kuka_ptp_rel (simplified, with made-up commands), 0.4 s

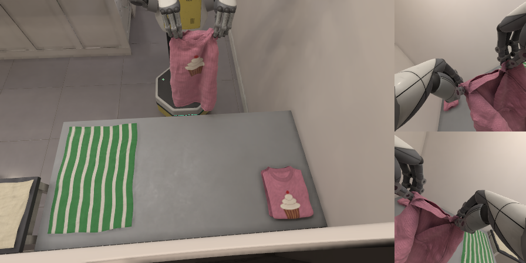R joints 141 60 -99 121 78 -64 99, 586 -21 1296, 34 16 -93, 94 0 34, 0, tips 18 48 132, 23 63 137, 6 59 135, -11 53 131. L joints 144 72 -105 103 -87 59 -114, 585 122 1296, 34 -15 -93, -94 0 -34, 0, tips 19 -50 131, 23 -65 136, 6 -61 135, -11 -56 131. Torso joints 627. Base. Camera 1264 -13 1844, -44 6 -89, 7 100 3

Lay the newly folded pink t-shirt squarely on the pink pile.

R: PTP_REL {A1 -1.80, A2 0.16, A3 -0.45, A4 3.08, A5 -3.18, A6 -0.05, A7 3.40}
L: PTP_REL {A1 -1.21, A2 0.56, A3 -0.31, A4 3.26, A5 -2.18, A6 -0.80, A7 3.19}
